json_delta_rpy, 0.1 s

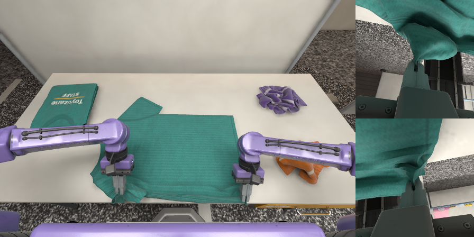R 221 -248 837, -65 1 -76, -2 -100 0, 5. L 236 198 894, -64 1 -77, -2 -100 0, 4. Base. Head 0 54. Camera 123 0 1473, 58 0 -81, 0 -100 0

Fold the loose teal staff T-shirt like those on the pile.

{"right": {"position": {"x": 7.1, "y": -0.2, "z": -0.4}, "rotation": {"roll": 0.5, "pitch": 0.9, "yaw": 0.0}, "grip": 0.06}, "left": {"position": {"x": 12.2, "y": 0.4, "z": -2.5}, "rotation": {"roll": 0.5, "pitch": 0.7, "yaw": 0.0}, "grip": 0.00}}
